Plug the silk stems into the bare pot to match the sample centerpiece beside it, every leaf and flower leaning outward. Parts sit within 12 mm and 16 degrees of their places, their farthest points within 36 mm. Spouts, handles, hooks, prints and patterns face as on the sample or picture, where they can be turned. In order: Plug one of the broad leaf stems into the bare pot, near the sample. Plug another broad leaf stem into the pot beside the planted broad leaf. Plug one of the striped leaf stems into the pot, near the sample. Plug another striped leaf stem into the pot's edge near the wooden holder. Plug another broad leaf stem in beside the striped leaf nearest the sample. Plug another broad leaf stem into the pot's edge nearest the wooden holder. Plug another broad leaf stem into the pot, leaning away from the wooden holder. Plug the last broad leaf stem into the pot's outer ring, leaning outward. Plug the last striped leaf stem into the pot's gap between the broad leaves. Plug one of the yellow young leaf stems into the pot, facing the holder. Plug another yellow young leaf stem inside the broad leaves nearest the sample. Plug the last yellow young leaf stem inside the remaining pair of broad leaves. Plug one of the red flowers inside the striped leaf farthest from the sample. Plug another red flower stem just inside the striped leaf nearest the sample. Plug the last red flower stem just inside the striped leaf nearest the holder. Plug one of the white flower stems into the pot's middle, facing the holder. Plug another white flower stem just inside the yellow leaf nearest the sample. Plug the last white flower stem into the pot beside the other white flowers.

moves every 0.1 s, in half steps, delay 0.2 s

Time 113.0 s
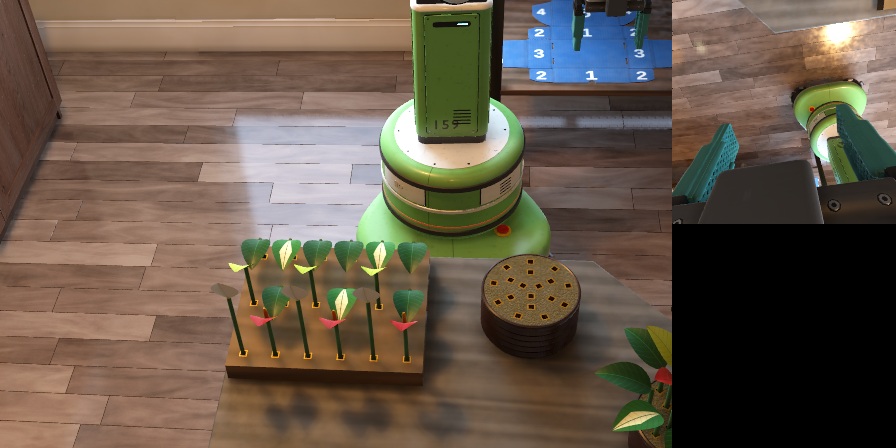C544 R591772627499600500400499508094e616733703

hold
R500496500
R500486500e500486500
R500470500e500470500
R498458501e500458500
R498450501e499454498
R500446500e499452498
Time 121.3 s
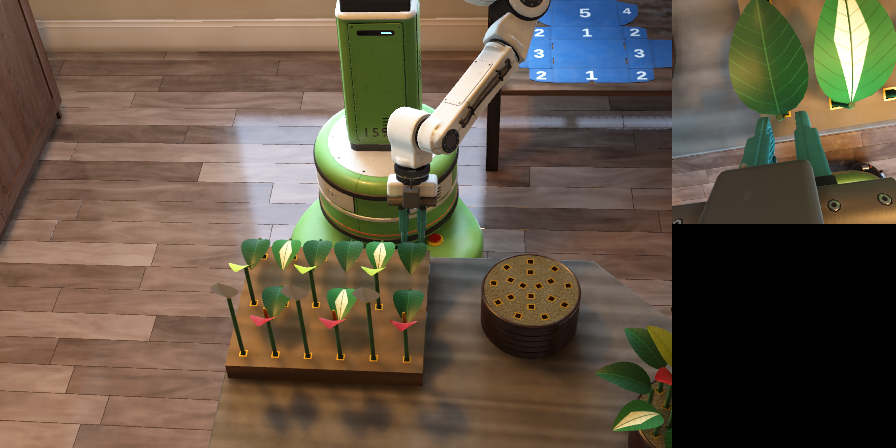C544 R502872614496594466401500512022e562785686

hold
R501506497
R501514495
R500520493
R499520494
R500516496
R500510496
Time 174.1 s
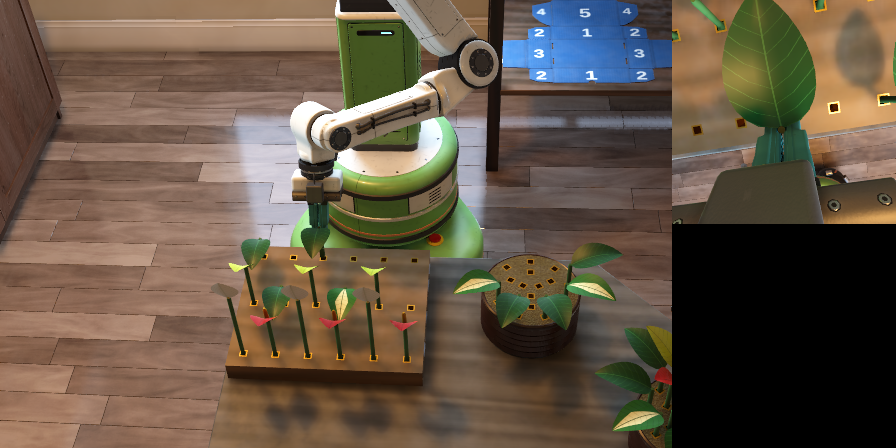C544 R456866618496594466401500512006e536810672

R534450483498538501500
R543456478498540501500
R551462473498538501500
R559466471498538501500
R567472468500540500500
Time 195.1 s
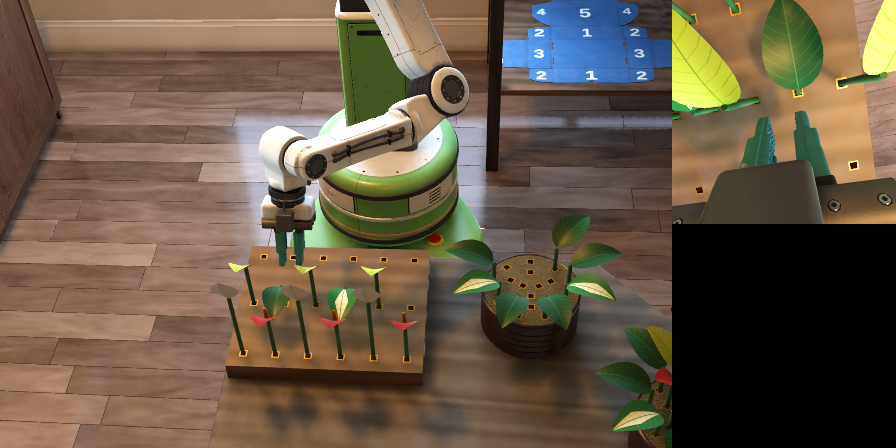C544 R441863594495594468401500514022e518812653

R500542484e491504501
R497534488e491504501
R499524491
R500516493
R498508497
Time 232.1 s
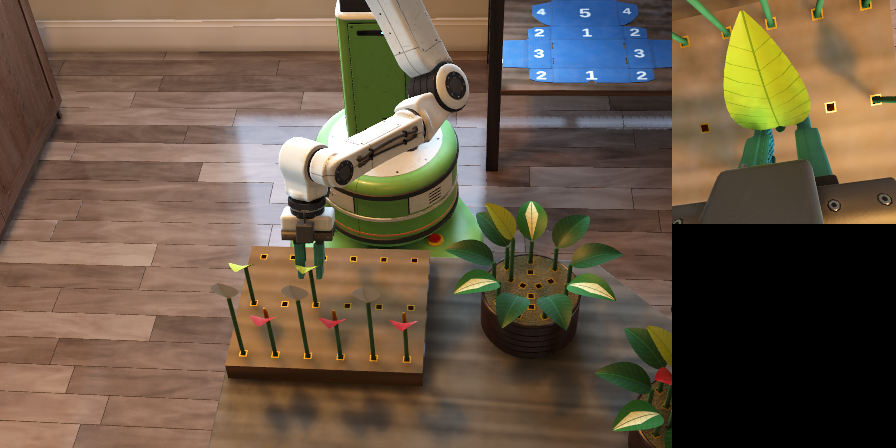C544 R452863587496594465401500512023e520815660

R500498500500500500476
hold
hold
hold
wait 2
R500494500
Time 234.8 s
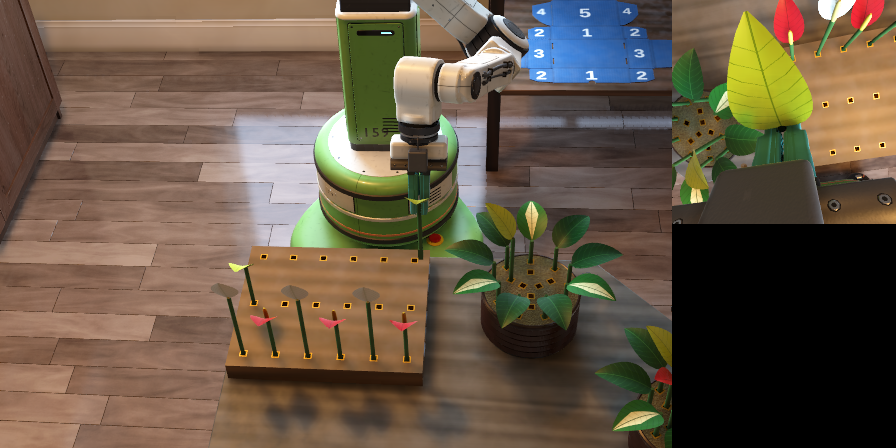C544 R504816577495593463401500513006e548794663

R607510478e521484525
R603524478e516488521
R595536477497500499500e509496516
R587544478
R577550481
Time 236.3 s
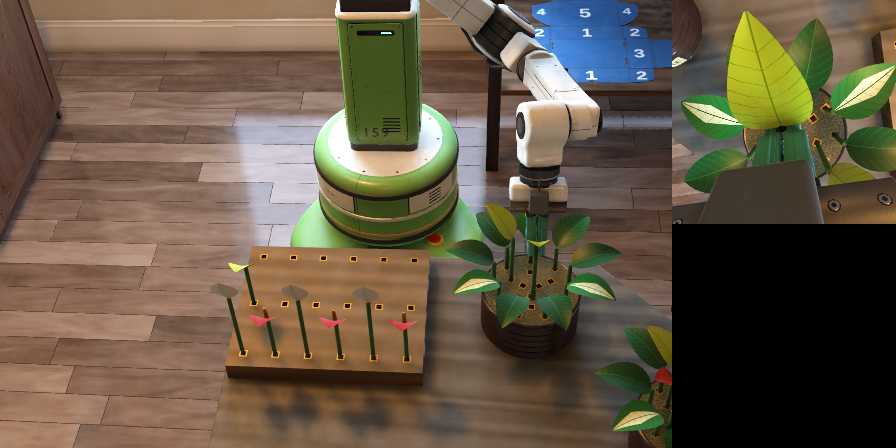C544 R554835566495592461401500513006e552793671

R497528499
R500520500
R500524500499506498500
R500530500500514500500
R500530500500516500500e499500498
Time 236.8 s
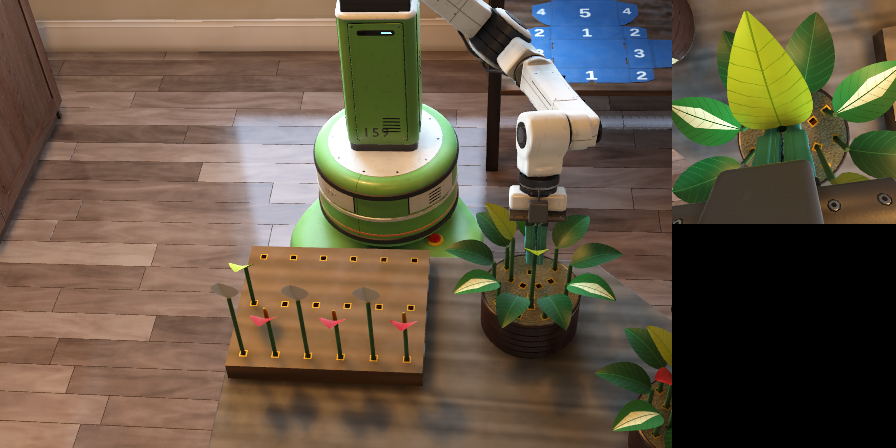C544 R553841565494592460401499514006e551795671

R500532500500512500500
R498532501500508500500
R497530499
R498522501
hold
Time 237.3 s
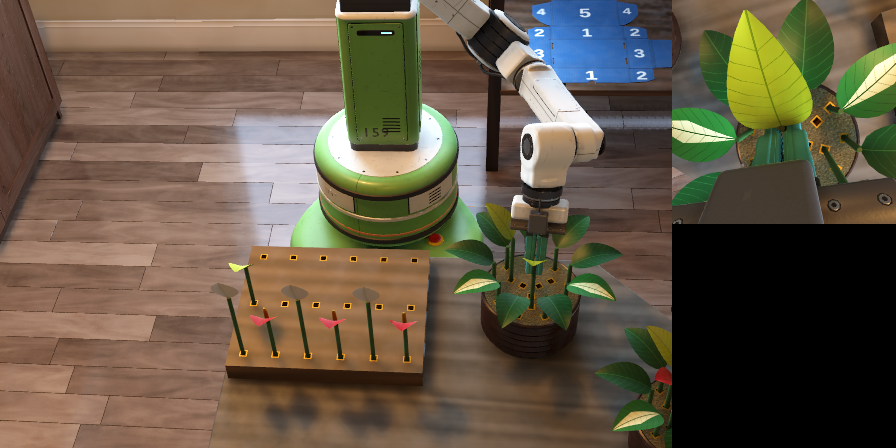C544 R554848565490591460403500525007e550796671

hold
hold
R498506501503486501500
R498502501503476501510
R498500501503482501509
hold
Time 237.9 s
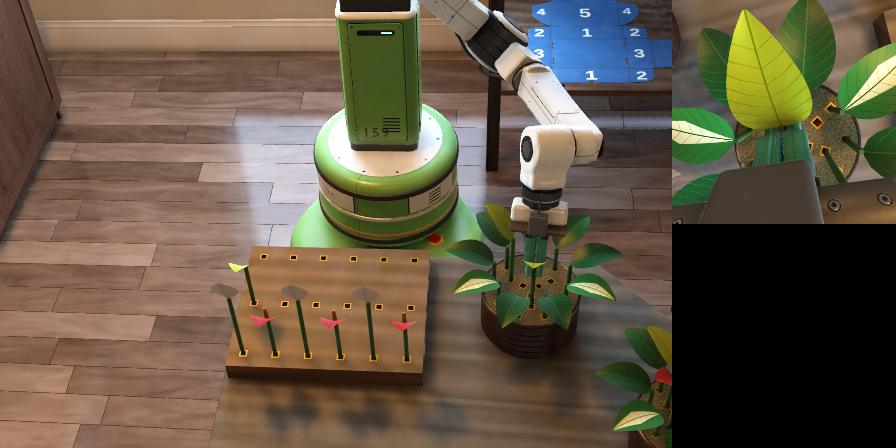C544 R554848565491591460402500521006e549797671

hold
R499498503
R500490504
R501480509
R503470512
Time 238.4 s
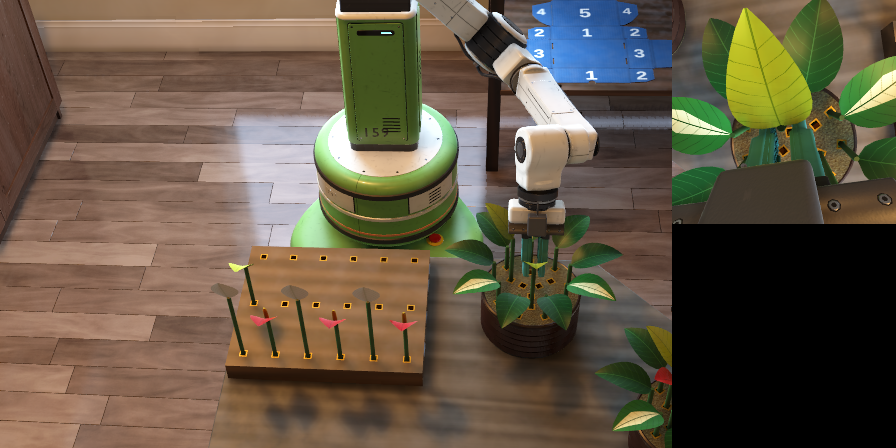C544 R553848565494592460401499513015e549798671

R502464515
R502456520
R501450522500502500508e519484517
R495450524503516498500
R488456523508530498500
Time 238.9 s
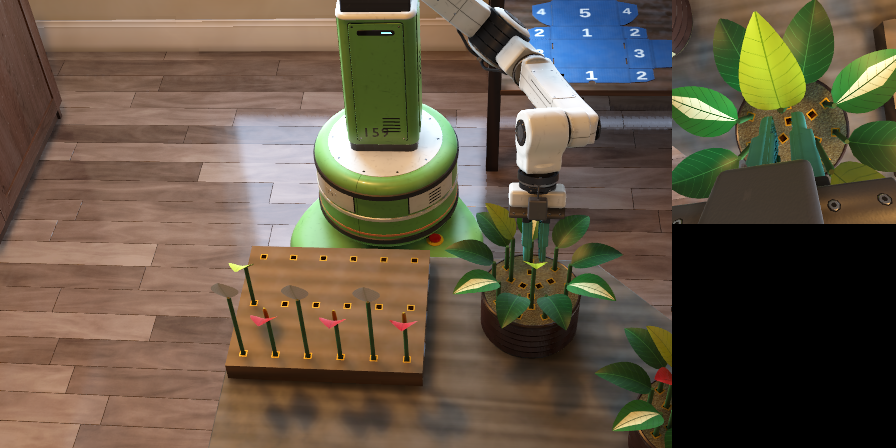C544 R554842568494592460401499513015e551796674

R478460522508536498500
R471464521508538498500
R465468523510538497500
R459472521510538497500
R454476520507538496500
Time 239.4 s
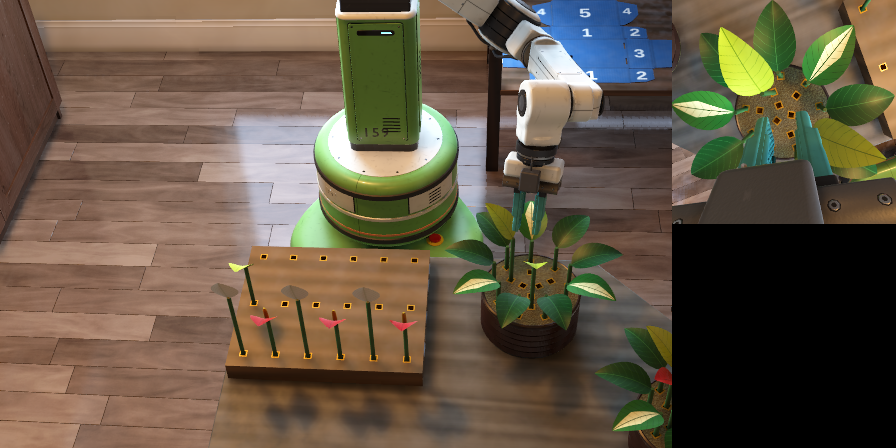C544 R550829575487594467407500537023e556790675

R452480521507538496500
R449482520506538494500e508480486
R444486519506538494500e506480483
R439490519508538493500
R439490519508540493500
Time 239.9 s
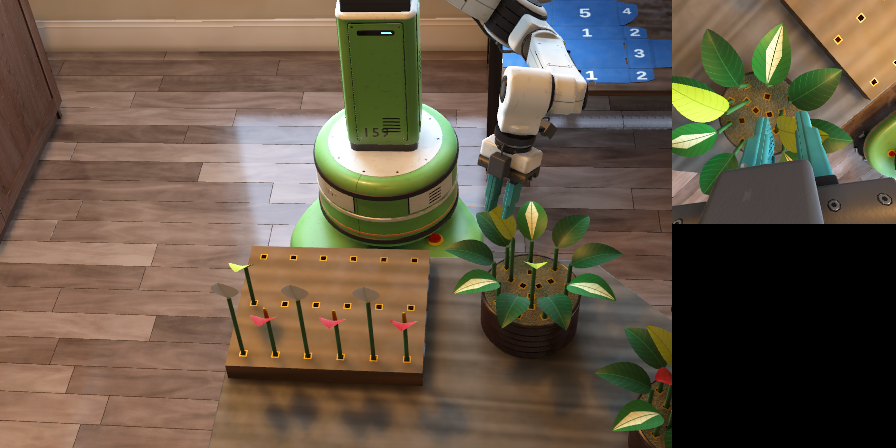C544 R538822581482596480426500567023e558785672

R439494519505538493500
R436496516503538494500
R431498517505538493500
R431498517505538493500
R429500518502538492500e493488467
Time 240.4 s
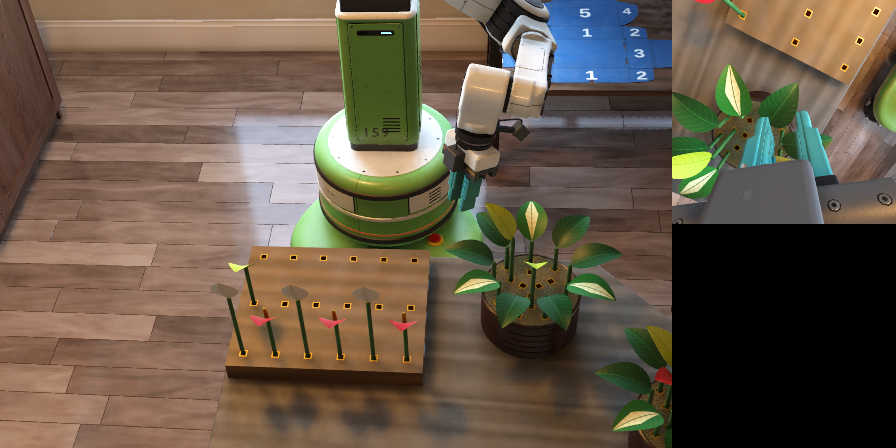C544 R521820585483598491455500589023e558782667

R428502516502538492500
R428504516502538492500
R429506513500538493500e488478459
R427508514500538493500e491464452
R427508514499538491500e483472450
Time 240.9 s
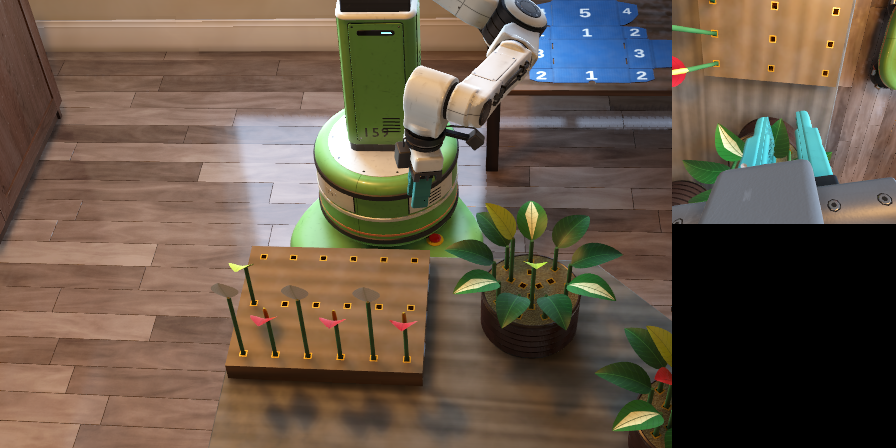C544 R502821590489599499489500599023e555780657

R427508514499538491500
R426510512498538492500
R428512511498536492500
R427512510498538492500
R427512510498538492500
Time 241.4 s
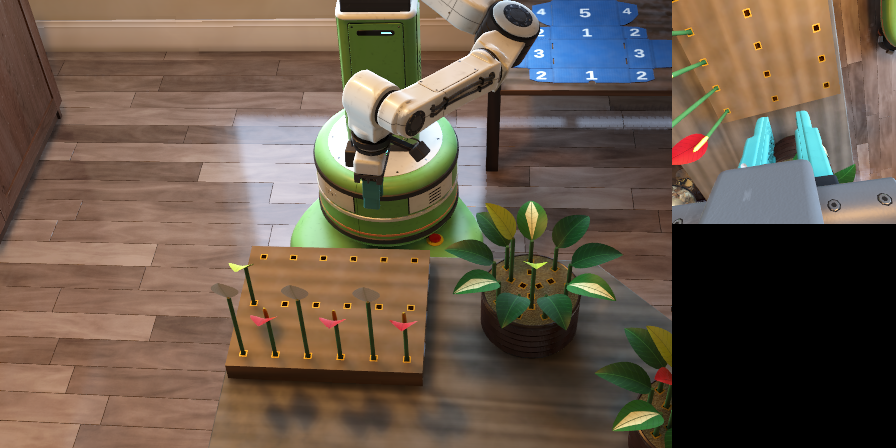C544 R483823593497600501524500597023e549774644

R429514509496538493500
R429516509494538494500
R431518508494538494500
R432518507494538494500e449490456
R433518504494538494500
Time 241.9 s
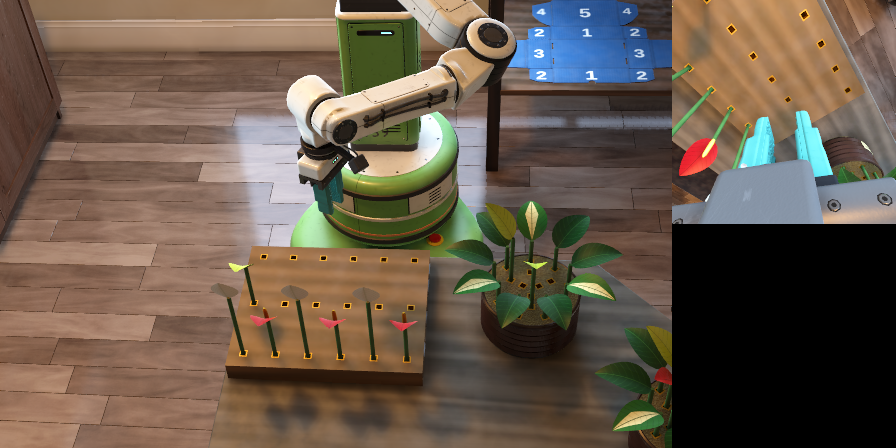C544 R463827596504600497557500582023e537774631

R435520503493538495500
R436522505493538495500
R439524503493536495500
R443524501493536495500
R444526500491538496500
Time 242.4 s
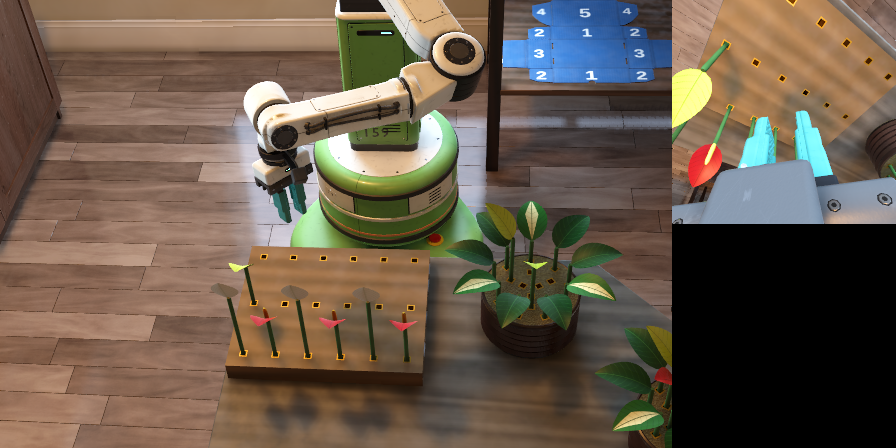C544 R446833597507599489582500557023e522772620

R448528498492538498500
R452532497492538498500
R456532495492538498500e470516496
R459534493490538499500
R465536492491538501500
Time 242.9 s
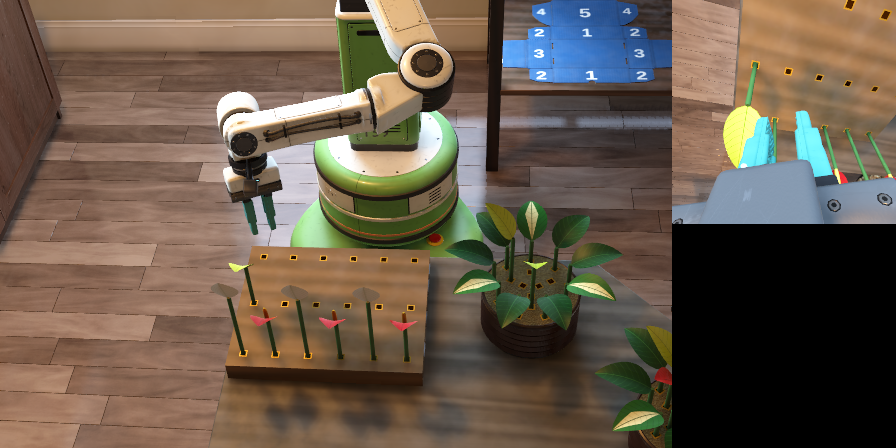C544 R431841597506598480597500526023e510773615

R472540491491538501500
R478544490491534501500
R487548485494522501500
R494548485
R499542487
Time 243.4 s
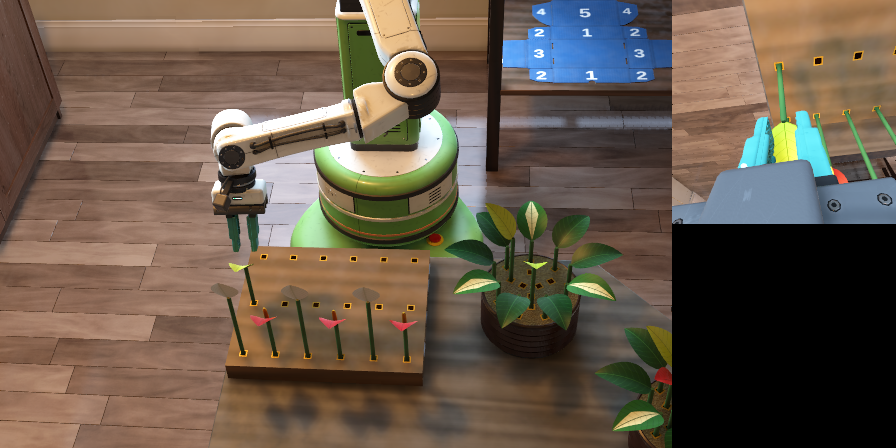C544 R423851595498596471600500491023e505776615

R498534489
R499524491
R500518496
hold
R500502500
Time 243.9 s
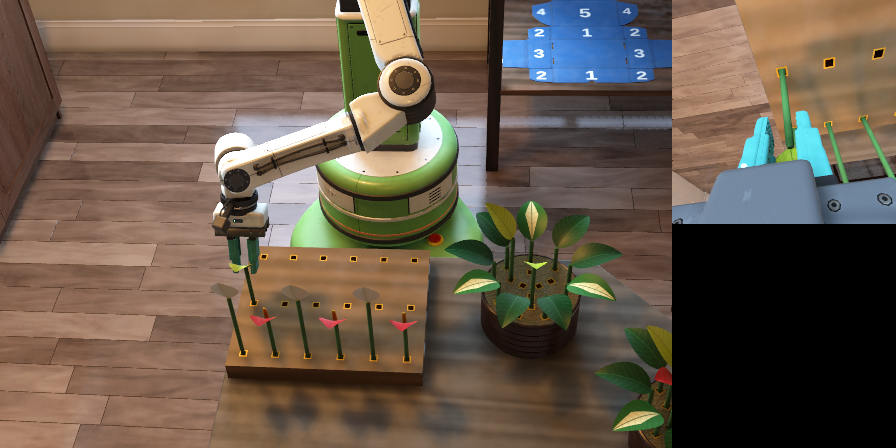C544 R422862591496595470599500488023e503780616

hold
hold
R500500500500500500476
hold
hold
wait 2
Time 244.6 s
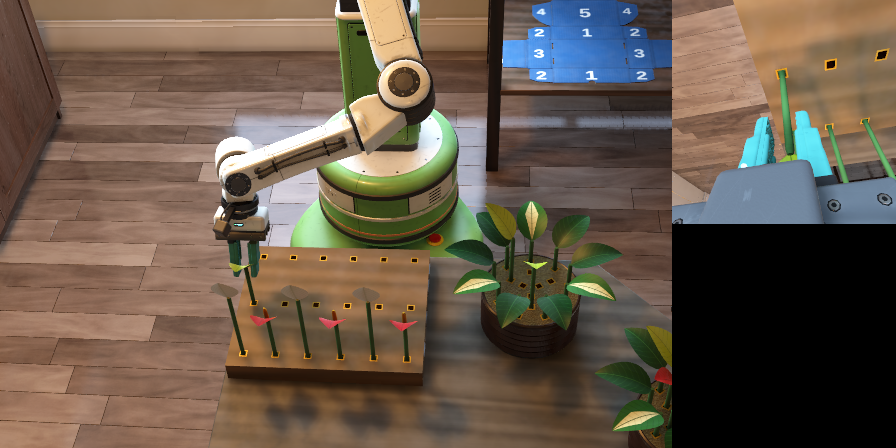C544 R422863591496595470599500488019e503781617

hold
R498498501
hold
R498492501
R498482501
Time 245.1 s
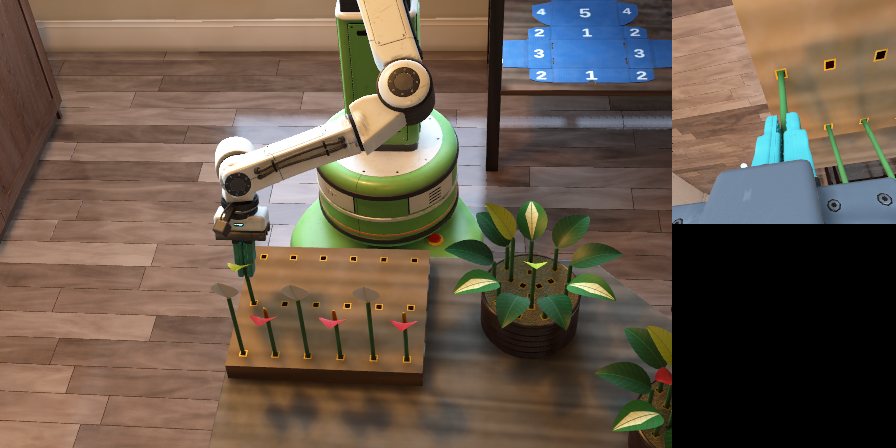C544 R422863591497595470599500488007e502781617

R498470501
R498456501501500502500
R499444498
R499434498
R510434497500494500500
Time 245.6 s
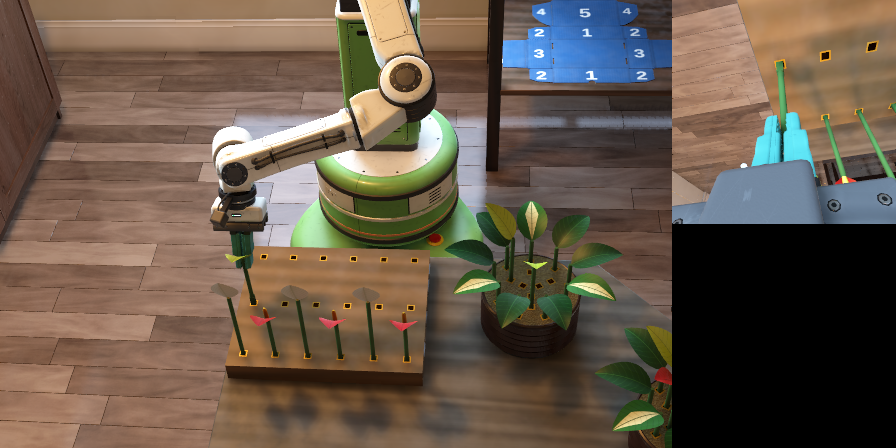C544 R422856591497595470599499488007e503778615

R526434492500482500500
R542438489500472500500
R558442488500466500500
R570446485499462498500
R582450483499460498500e555472512
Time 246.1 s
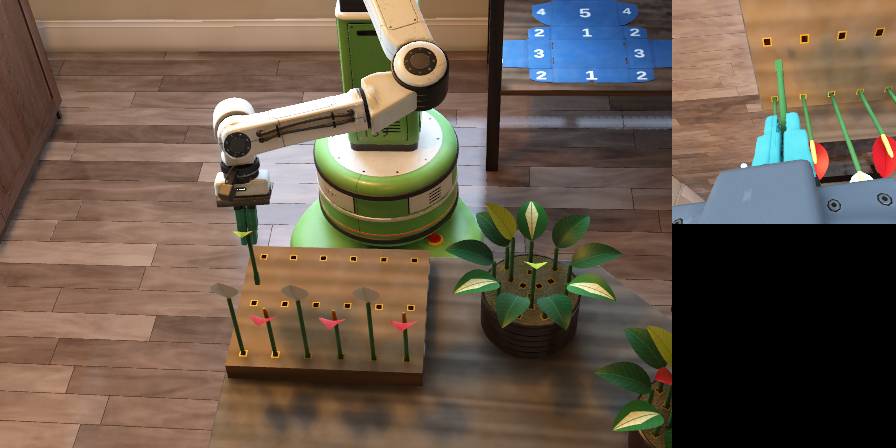C544 R428838589500595470600501502006e509770614

R591452482500460500500e561472518
R597456481500462500500
R600460482499462498500
R604464480499462498500
R608466479499462498500
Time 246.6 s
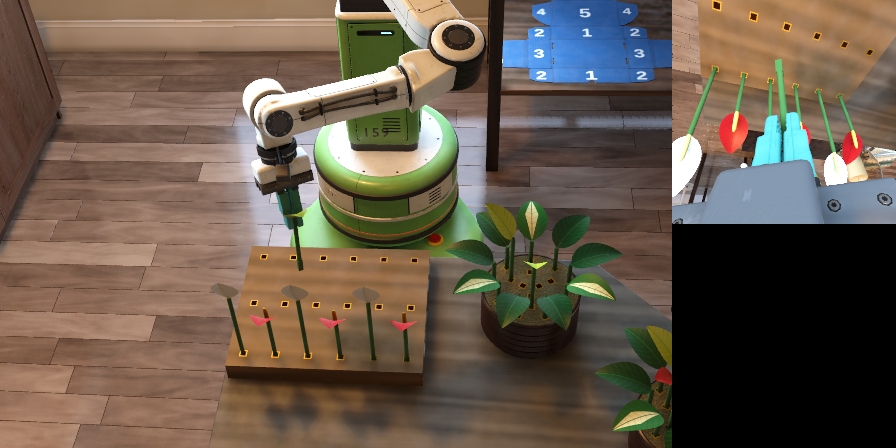C544 R452826584511595472593501538006e524764618

R609470481499462498500
R609474481499462498500
R609478481500462500500
R611482484500462500500e550484543
R611486484499460498500e544484540
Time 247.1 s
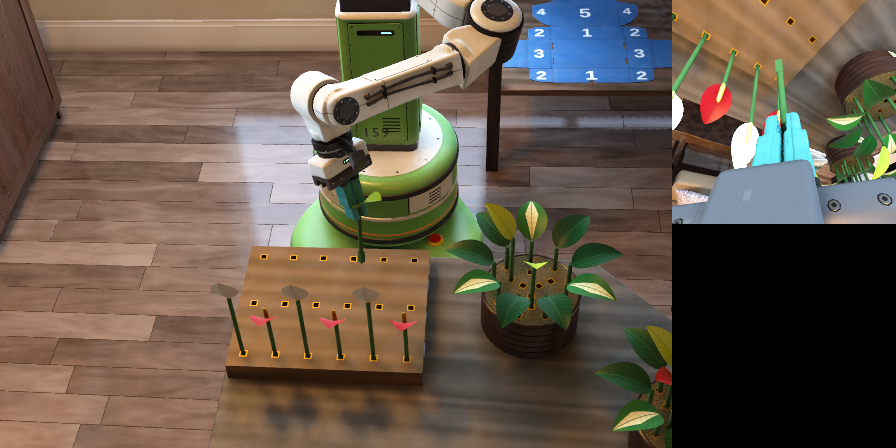C544 R480817579521595477574500568006e541760628

R611490484499462498500e539488540
R612492486499462498500
R613496488499462498500
R612504491499462498500
R609510493499462498500
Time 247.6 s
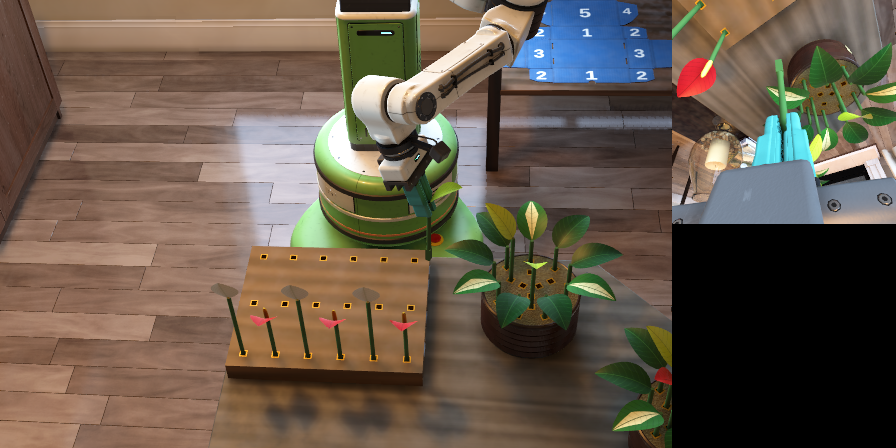C544 R511815575529595485545500589006e552757640

R606514496499462498500
R603520498499462498500
R597526504499462498500e511506519
R590532508499462498500e508510518
R581534513499462498500e505512513
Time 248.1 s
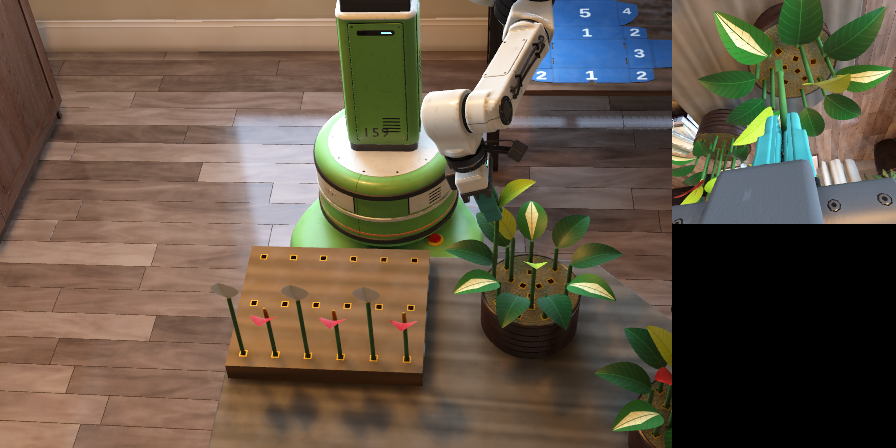C544 R539819573533594496511500599006e558759648

R572536516502462499500
R563536517502462499500
R551536517499464498500
R539534516499468498500
R525530511499476498500
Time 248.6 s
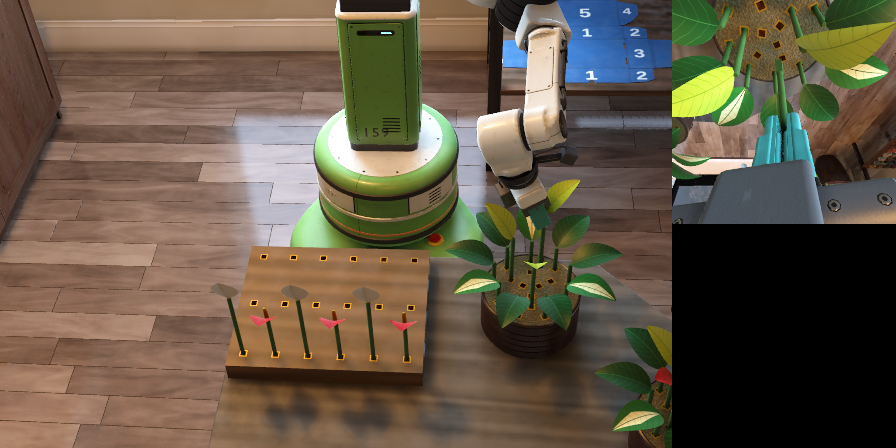C544 R559828577533594509475499597006e559762652

R510526506
R501518502
hold
hold
hold
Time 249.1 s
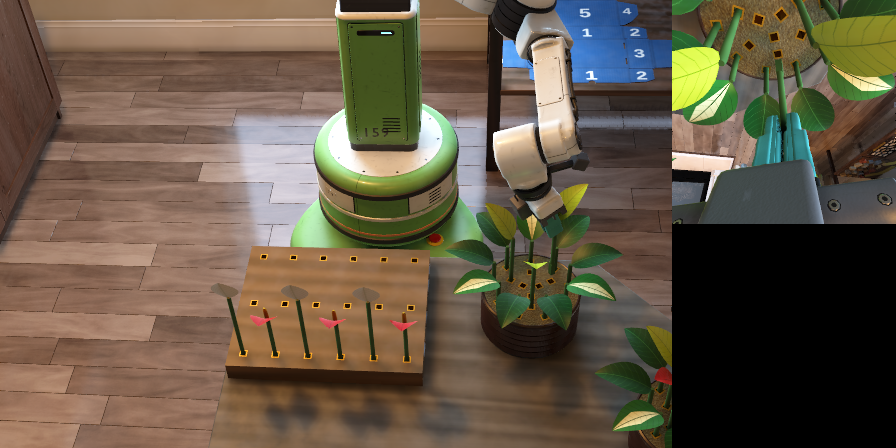C544 R564835579532594513462500592006e558766652

R499512498
R501526497501500502500
R500528500
R500522500500498500500
R500522500500492500500
